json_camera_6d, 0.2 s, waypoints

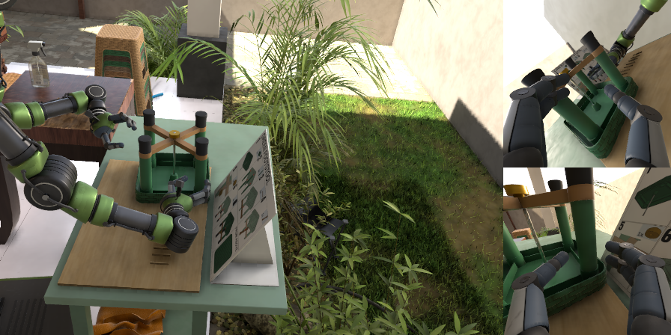R -172 47 1435, 35 -49 80, 93 28 -24, 54, tips 0 -36 146, 12 35 147, -12 35 147. L -405 -103 1514, 77 33 -54, -46 88 -11, 51, tips 0 34 145, 12 -33 146, -12 -33 146. Base. Camera 950, 10 -82 -56
{"right": {"position": [-0.172, 0.047, 1.435], "rotation": [0.101, -0.825, -0.556, 0.931, 0.275, -0.239], "gripper": 0.054, "thumb": [0.000, -0.036, 0.146], "index": [0.012, 0.035, 0.147], "middle": [-0.012, 0.035, 0.147]}, "left": {"position": [-0.405, -0.103, 1.514], "rotation": [-0.441, -0.333, -0.833, -0.457, 0.882, -0.111], "gripper": 0.051, "thumb": [0.000, 0.034, 0.145], "index": [0.012, -0.033, 0.146], "middle": [-0.012, -0.033, 0.146]}, "base": [0.000, 0.000, 0.000]}

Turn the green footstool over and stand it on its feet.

{"right": {"position": [-0.172, 0.047, 1.435], "rotation": [0.101, -0.825, -0.556, 0.931, 0.276, -0.239], "gripper": 0.054, "thumb": [0.000, -0.037, 0.146], "index": [0.012, 0.035, 0.147], "middle": [-0.012, 0.035, 0.147]}, "left": {"position": [-0.406, -0.099, 1.548], "rotation": [-0.190, -0.579, -0.793, -0.425, 0.776, -0.465], "gripper": 0.050, "thumb": [0.000, 0.034, 0.145], "index": [0.012, -0.033, 0.146], "middle": [-0.012, -0.033, 0.147]}, "base": [0.000, 0.000, 0.000]}
